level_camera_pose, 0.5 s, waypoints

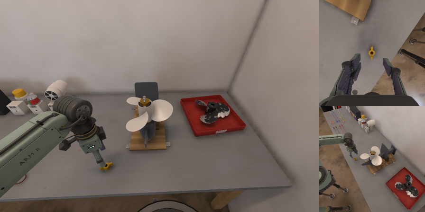R -230 489 262, 0 100 0, 48 0 -88, 60. Base. Head 9 41. Camera 596, 0 66 75, 100 0 0
R442622316500600500548500412060 B500500500 E500500

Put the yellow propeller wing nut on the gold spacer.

R442634316500600500548500412060
